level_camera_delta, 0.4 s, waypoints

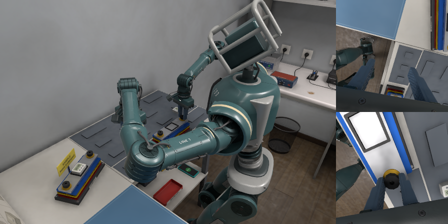R 90 764 1165, 0 100 0, -65 0 76, 27. L -125 599 766, 0 100 0, -79 0 61, 63. Base. Camera 849, 1 54 84, 100 -2 0

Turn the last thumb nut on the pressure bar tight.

R499500501500610501492 L500500500 B500500500
